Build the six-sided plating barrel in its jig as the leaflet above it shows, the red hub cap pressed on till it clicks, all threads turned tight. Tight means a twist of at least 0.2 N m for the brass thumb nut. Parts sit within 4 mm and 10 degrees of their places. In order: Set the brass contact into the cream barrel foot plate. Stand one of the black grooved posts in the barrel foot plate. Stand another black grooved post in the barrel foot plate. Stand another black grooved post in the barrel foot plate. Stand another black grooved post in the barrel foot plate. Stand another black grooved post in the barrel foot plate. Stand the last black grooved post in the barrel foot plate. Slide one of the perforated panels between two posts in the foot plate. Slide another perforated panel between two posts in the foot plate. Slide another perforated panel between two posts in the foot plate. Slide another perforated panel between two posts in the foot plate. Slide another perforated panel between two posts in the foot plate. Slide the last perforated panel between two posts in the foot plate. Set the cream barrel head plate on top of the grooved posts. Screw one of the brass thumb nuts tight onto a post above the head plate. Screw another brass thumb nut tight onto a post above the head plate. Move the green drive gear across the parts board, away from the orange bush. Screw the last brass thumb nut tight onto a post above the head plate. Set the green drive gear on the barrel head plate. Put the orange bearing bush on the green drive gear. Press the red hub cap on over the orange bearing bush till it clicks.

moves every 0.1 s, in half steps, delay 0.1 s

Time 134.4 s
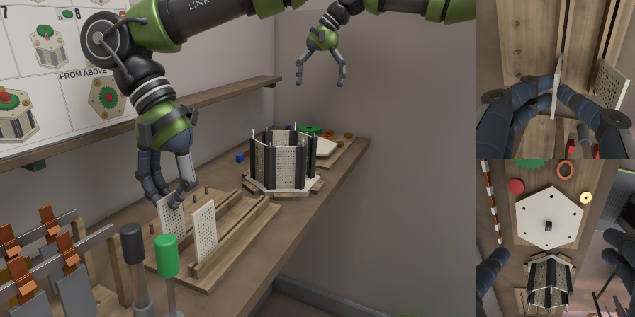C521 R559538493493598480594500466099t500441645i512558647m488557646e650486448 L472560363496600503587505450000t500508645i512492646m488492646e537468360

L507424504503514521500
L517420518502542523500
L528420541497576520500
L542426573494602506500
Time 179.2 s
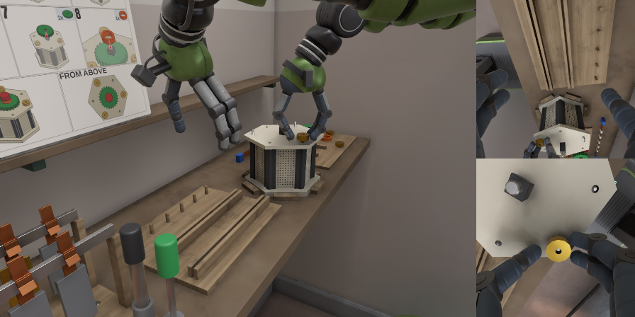C521 R533552417502600500600498509029t500476646i512522646m488523647e633483437 L485538374515598515428500570099t500559646i512442647m488443647e576485353

hold
Rt500502500m500499500
R504500500500502500500t500506500i500496500m500495500
R504500500500504500500
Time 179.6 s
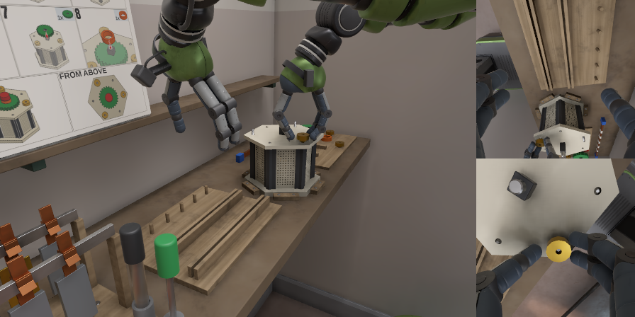C521 R533552417502600500599498511026t500478646i512522646m488522647e633483437 L485538374515598515428500570099t500559646i512442647m488443647e576485353

R504500500500508500500t500506500i500495500m500495500
R504498500500512500500t500506500i500495500m500495500
R503498502500520500500t500502499i500500501m500499499
R503498502500532500500t500512495i500492498m500491497
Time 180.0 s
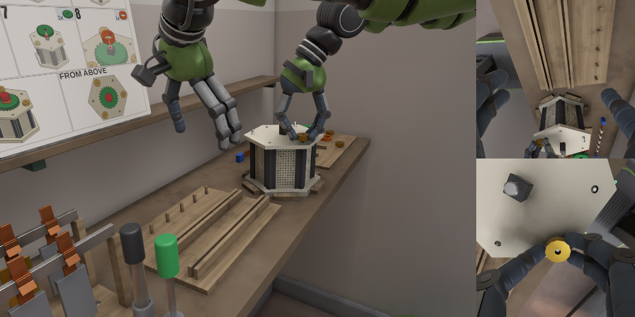C521 R533552417502600500600498506019t500482647i512518647m488519647e633483437 L485538374515598515428500570099t500559646i512442647m488443647e576485353

R503500502501562498500t500523488i500484493m500482492
R501500503501594498500t500530483i500478489m500476489
R501498503500620500500i500480490m500476489
R502498504502634501500t500528485i500480491m500475489
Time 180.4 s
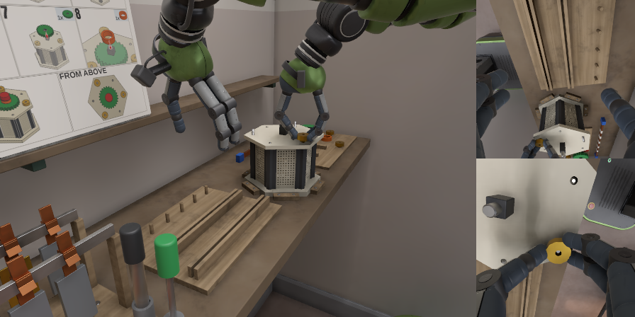C521 R533553417504600498591496458015t500485644i512516646m488518646e629482435 L485538374515598515428500570099t500559646i512442647m488443647e577485353

R503498502502642501500t500527486
R503498502502646501500
R503496502502646501500
R503496502503646499500
